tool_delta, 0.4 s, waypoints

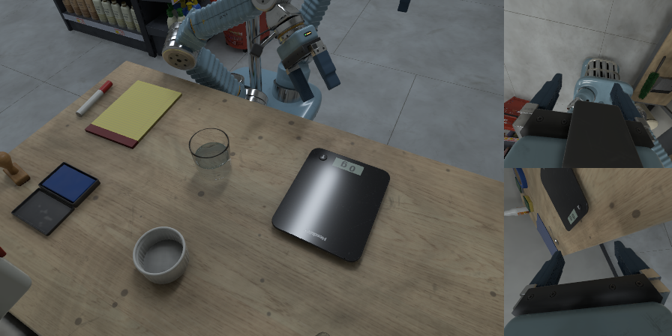R 118 473 590, 43 67 -61, -39 75 54, 94. L 462 530 1078, 0 100 0, -49 0 -87, 94. Camera 1471, -4 78 62, 100 6 0

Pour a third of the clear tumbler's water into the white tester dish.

R612511464500566455500 L500500500500500500500
